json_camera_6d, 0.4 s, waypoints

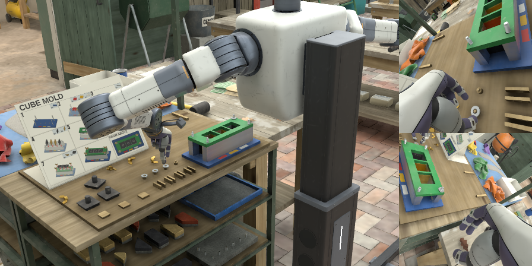R 300 -192 1997, 4 91 41, -99 0 11, 35, tips 15 22 125, 24 71 125, 6 72 125, -10 40 66, -22 39 60. L -118 83 1780, 4 91 41, -20 41 -89, 19, tips 15 -23 124, 15 -71 126, 7 -44 74, -10 -41 66, -21 -39 59. Base. Camera 861, -4 -91 -41
{"right": {"position": [0.300, -0.192, 1.997], "rotation": [-0.101, 0.413, -0.905, -0.994, -0.005, 0.109], "gripper": 0.035, "thumb": [0.015, 0.022, 0.125], "index": [0.024, 0.071, 0.125], "middle": [0.006, 0.072, 0.125], "ring": [-0.010, 0.040, 0.066], "little": [-0.022, 0.039, 0.060]}, "left": {"position": [-0.118, 0.083, 1.780], "rotation": [0.979, 0.042, -0.197, -0.197, 0.413, -0.889], "gripper": 0.019, "thumb": [0.015, -0.023, 0.124], "index": [0.015, -0.071, 0.126], "middle": [0.007, -0.044, 0.074], "ring": [-0.010, -0.041, 0.066], "little": [-0.021, -0.039, 0.059]}, "base": [0.000, 0.000, 0.000]}

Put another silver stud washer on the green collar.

{"right": {"position": [0.300, -0.192, 1.997], "rotation": [-0.101, 0.413, -0.905, -0.994, -0.005, 0.109], "gripper": 0.035, "thumb": [0.015, 0.022, 0.125], "index": [0.024, 0.071, 0.125], "middle": [0.006, 0.072, 0.125], "ring": [-0.010, 0.040, 0.065], "little": [-0.021, 0.039, 0.060]}, "left": {"position": [-0.119, 0.110, 1.793], "rotation": [0.979, 0.042, -0.198, -0.197, 0.412, -0.890], "gripper": 0.020, "thumb": [0.015, -0.023, 0.124], "index": [0.016, -0.071, 0.126], "middle": [0.007, -0.044, 0.075], "ring": [-0.010, -0.041, 0.066], "little": [-0.021, -0.039, 0.059]}, "base": [0.000, 0.001, 0.000]}
